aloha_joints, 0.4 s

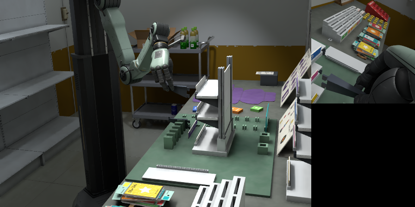R joints -3 19 120 -25 -106 47, 631 -33 276, 18 14 -97, 60 -80 0, 0, tips 20 46 148, 31 64 149, 7 63 150, -13 51 67. Torso joints 717. Base. Camera 1916 -996 705, -79 54 -30, 58 81 -5
[-0.053, 0.338, 2.100, -0.429, -1.856, 0.817, 0.00, 0.020, 0.046, 0.148, 0.031, 0.064, 0.149, 0.007, 0.063, 0.150, -0.013, 0.051, 0.067, 0.717, 0.000, 0.000, 0.000]

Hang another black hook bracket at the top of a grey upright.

[0.020, 0.550, 1.949, -0.395, -1.887, 0.749, 0.00, 0.021, 0.058, 0.144, 0.029, 0.057, 0.147, 0.007, 0.056, 0.146, -0.013, 0.051, 0.067, 0.717, 0.000, 0.000, 0.001]
